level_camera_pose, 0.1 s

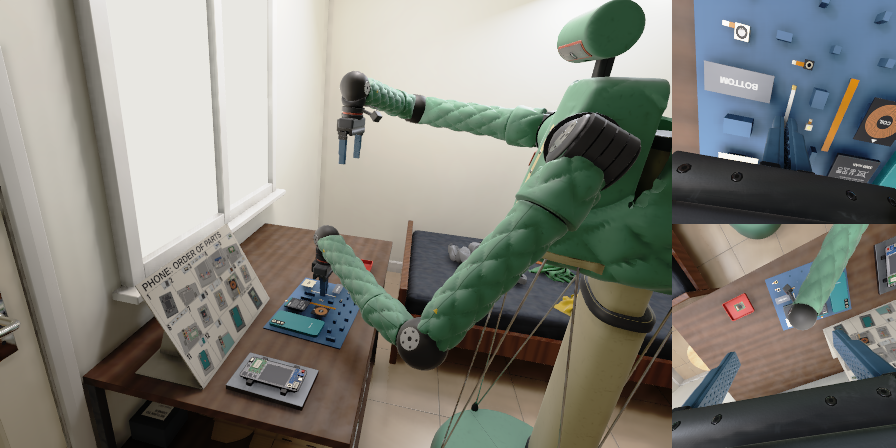R 57 217 1156, 0 100 0, -41 0 -91, 110. L -1 696 1131, 0 100 0, -32 0 -95, 3. Camera 720, 2 36 93, 100 -6 0
R514554539500600500459500409110 L500674533500600500468500405003

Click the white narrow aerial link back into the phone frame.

L499669530500600500469500405000
